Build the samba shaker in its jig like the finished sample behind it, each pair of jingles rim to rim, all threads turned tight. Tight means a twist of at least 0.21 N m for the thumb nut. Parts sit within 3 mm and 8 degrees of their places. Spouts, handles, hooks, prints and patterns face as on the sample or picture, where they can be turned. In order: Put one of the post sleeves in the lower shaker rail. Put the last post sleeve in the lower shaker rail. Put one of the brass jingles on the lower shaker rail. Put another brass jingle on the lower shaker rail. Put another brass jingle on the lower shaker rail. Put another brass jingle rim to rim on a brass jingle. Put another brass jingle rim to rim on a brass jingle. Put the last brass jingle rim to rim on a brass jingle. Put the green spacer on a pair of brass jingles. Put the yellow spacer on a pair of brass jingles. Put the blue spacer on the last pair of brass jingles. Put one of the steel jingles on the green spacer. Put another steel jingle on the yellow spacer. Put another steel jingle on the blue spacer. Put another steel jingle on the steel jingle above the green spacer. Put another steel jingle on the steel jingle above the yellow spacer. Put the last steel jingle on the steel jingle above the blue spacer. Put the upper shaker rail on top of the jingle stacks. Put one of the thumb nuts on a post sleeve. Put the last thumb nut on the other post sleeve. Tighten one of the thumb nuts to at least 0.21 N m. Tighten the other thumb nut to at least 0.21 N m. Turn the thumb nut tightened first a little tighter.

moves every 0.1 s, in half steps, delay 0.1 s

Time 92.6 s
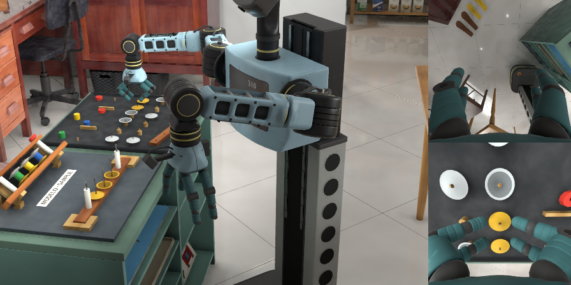C525 R422726816500600499402501521032t519475609i519524609m481525609r481476609e496664796 L483667534500600500450500586112t519566631i519434631m481434631r481566631e551634562

R502508502
hold
hold
hold
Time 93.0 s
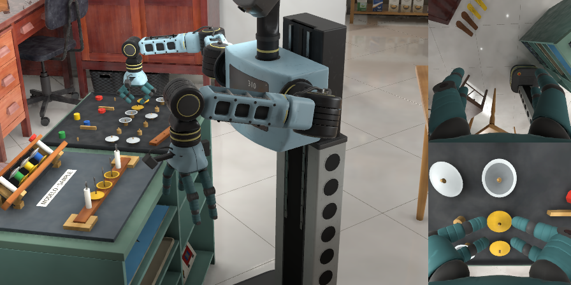C525 R423728817500600500402500521032t519475609i519524609m481525609r481476609e496664796 L483667534500600500450500586112t519566631i519434631m481434631r481566631e551634562

hold
hold
R504498497
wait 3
R502510500
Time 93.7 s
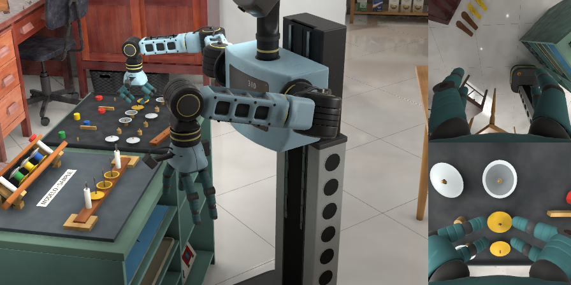C525 R423728817500600500402500521032t519475609i519524609m481525609r481476609e496664796 L483667534500600500450500586112t519566631i519434631m481434631r481566631e551634562

R502520500
R502528500
R502526500
R502520500
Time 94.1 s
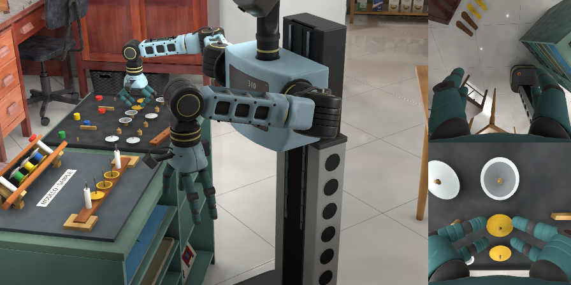C525 R423732817500600500402500521032t519475609i519524609m481525609r481476609e495664796 L483667534500600500450500586112t519566631i519434631m481434631r481566631e551634562

R502512500
hold
hold
hold
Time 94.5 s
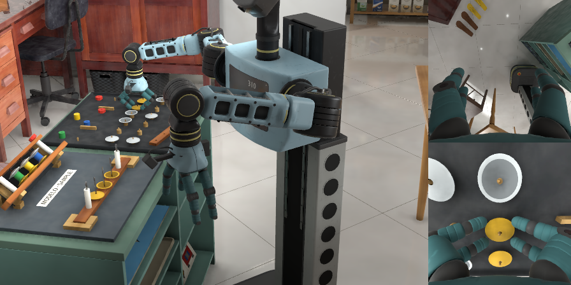C525 R423734817500600500402500521032t519475609i519524609m481525609r481476609e495665796 L483667534500600500450500586112t519566631i519434631m481434631r481566631e551634562

Rt500505500i500495500m500495500r500505500
hold
Rt500505500m500495500r500505500
Rt500505500i500495500m500495500r500505500
Rt500501500i500499500m500499500r500501500
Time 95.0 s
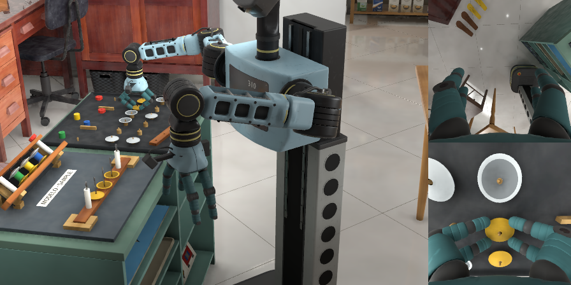C525 R423734817500600500402500521023t519480609i519520609m481520609r481480609e495665796 L483667534500600500450500586112t519566631i519434631m481434631r481566631e551634562

Rt500502499i500497499m500497499r500503499
Rt500502499i500497499m500496498r500503498
hold
hold
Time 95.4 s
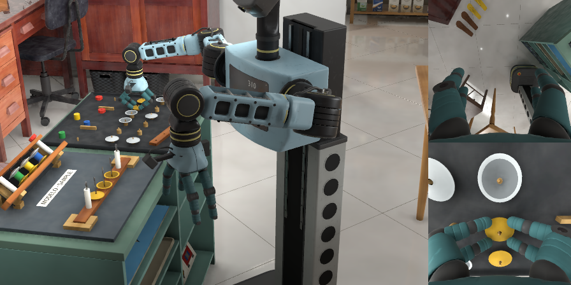C525 R423734817500600500402500521019t519482609i519518609m481518609r481482609e495665796 L483667534500600500450500586112t519566631i519434631m481434631r481566631e551634562

R502492500r500503499
R502482500
R502466498e504498501
R500452492e508496500
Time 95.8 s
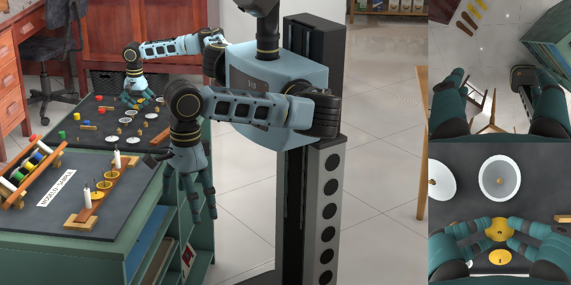C525 R423732817500600500402500521019t519482609i519518609m481518609r481482609e495664796 L483667534500600500450500586112t519566631i519434631m481434631r481566631e551634562

R499446467e508500500
R500448441
R497458409
R496468384
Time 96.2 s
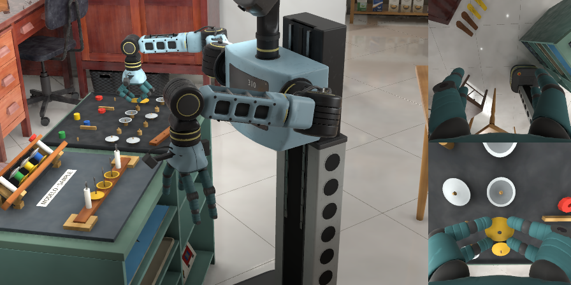C525 R422724811500600500402500521019t519482609i519518609m481518609r481482609e497664796 L483667534500600500450500586112t519566631i519434631m481434631r481566631e551633562

R494472362
R495474348
R495474340e475502499
R495474338
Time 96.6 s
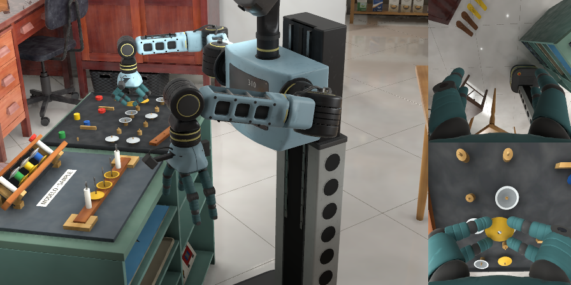C525 R421719788500600501402500521019t519482609i519518609m481518609r481482609e498663796 L483667534500600500450500586112t519566631i519434631m481434631r481566631e551633562

R495474338
R495476338
R494476336
R494476336e403490477
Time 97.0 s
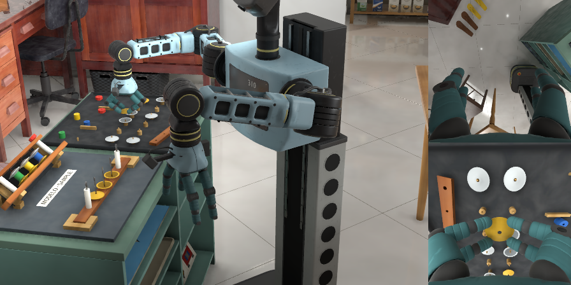C525 R420715761500600501402500521019t519482609i519518609m481518609r481482609e490662796 L483667534500600500450500586112t519566631i519434631m481434631r481566631e551634562

R494476336e393492467
R494476336
R496474335
R494474336
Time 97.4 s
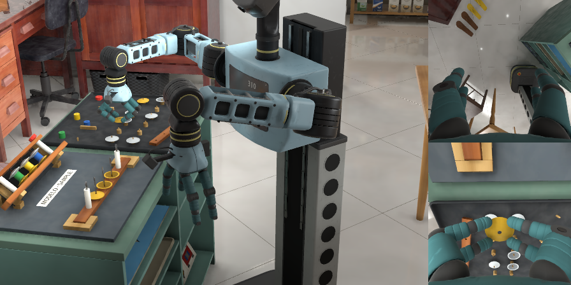C525 R418711734500600501402500521019t519482609i519518609m481518609r481482609e472660791 L483667534500600500450500586112t519566631i519434631m481434631r481566631e551634562

R496476335
R494478336
R496484335e395474387
R494492336e405474375
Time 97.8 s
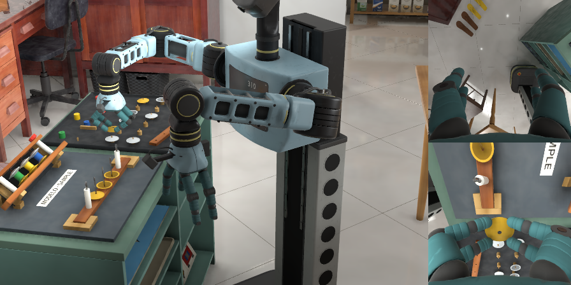C525 R417707706500600501402500521019t519482609i519518609m481518609r481482609e452657777 L483667534500600500450500586112t519566631i519434631m481434631r481566631e551634562

R495496338e417478366
R496500344e434480367
R497504356
R496510374
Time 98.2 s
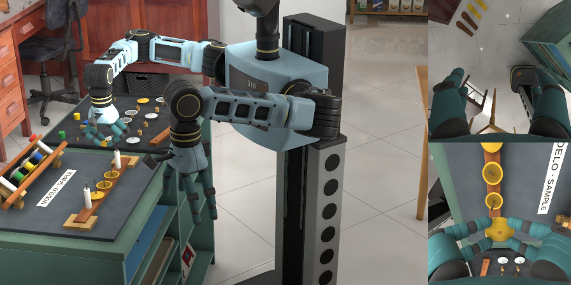C525 R416707679500600501402500521019t519482609i519518609m481518609r481482609e437653756 L483667533500600500450500586112t519566631i519434631m481434631r481566631e551634562

R498520400
R499530427
R499534457
R500532482
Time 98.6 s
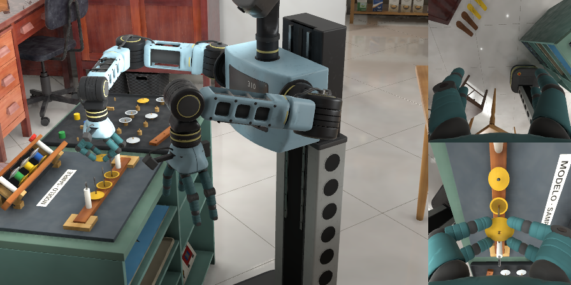C525 R415710663500600501402500521019t519482609i519518609m481518609r481482609e432652739 L484667533500600500450500586112t519566631i519434631m481434631r481566631e551634562

hold
hold
R502502502
hold
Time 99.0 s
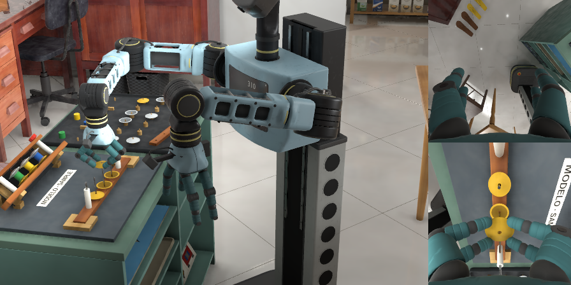C525 R415714662500600500402500521019t519482609i519518609m481518609r481482609e432654736 L484667533500600500450500586112t519566631i519434631m481434631r481566631e551634562

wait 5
R501504504
R499508504
R501516504
R500520502
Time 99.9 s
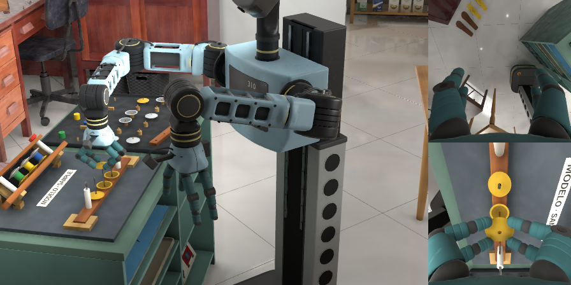C525 R415715662500600500402500521019t519482609i519518609m481518609r481482609e432654736 L484667533500600500450500586112t519566631i519434631m481434631r481566631e551634562

R500522502
R500526502
R500534502
R502542502
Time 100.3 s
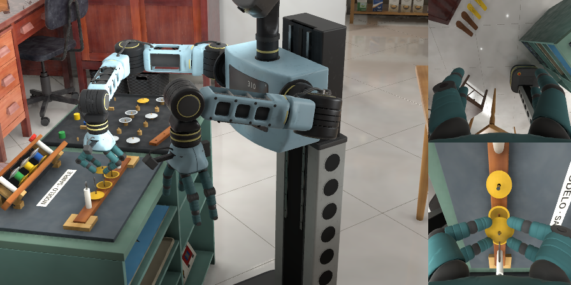C525 R415719662500600500402500521019t519482609i519518609m481518609r481482609e432656736 L484667533500600500450500586112t519566631i519434631m481434631r481566631e551634562

R502548502
R502548502
R500536502
R500524502
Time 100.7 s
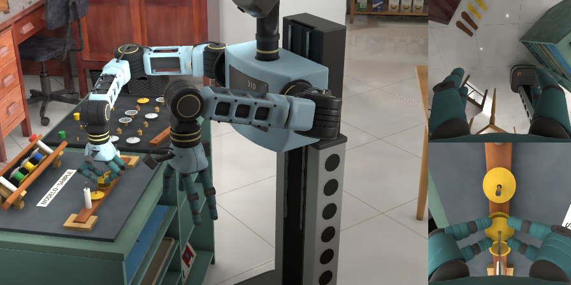C525 R415727662500600501402500521019t519482609i519518609m481518609r481482609e432659736 L484667533500600500450500586112t519566631i519434631m481434631r481566631e551634562

Rt500500499i500500499m500499499r500501499
Rt500496500i500504500m500503500r500497500
Rt500494500i500506500m500506500r500494500
Rt500493500i500507500m500506500
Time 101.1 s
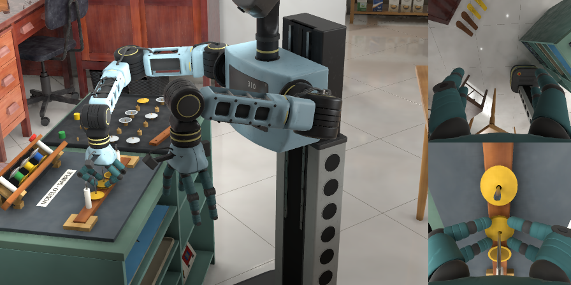C525 R415729662500600500402500521022t519481609i519519609m481519609r481481609e432661735 L484667533500600500450500586112t519566631i519434631m481434631r481566631e551634562

Rt500496500i500504500
hold
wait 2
R502486502e500490498
R502476502e498482500
